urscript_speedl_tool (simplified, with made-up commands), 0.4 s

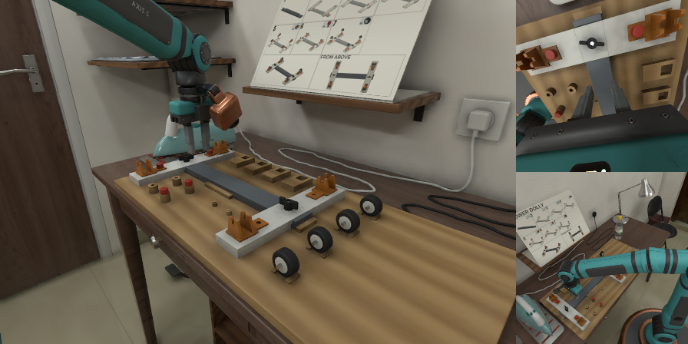R -157 230 735, 0 100 1, 74 -1 68, 32. Camera 1084, -1 38 93, 100 2 0

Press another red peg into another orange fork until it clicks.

speedl(in_tool([-0.121, -0.130, 0.013, 0.00, 0.00, 0.00]), a=5)
rq_move(181)
